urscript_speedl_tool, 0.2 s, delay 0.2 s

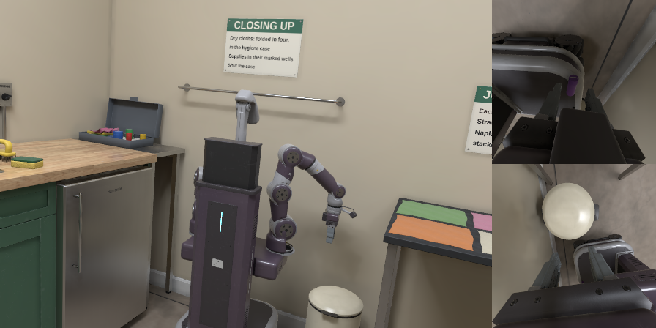R 438 617 1711, 0 100 0, -32 0 -95, 54. L -104 943 1928, 33 93 -19, 48 1 88, 48. Base. Camera 1270, 2 18 98, 100 -9 0

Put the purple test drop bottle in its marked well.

speedl(in_tool([0.000, 0.000, 0.000, 0.00, 0.00, 0.00]), a=5) # right
rq_move(110) # right
speedl(in_tool([-0.009, 0.007, 0.017, 0.00, -0.16, 0.00]), a=5) # left
rq_move(126) # left
set_base([0.000, 0.000, 0.00])
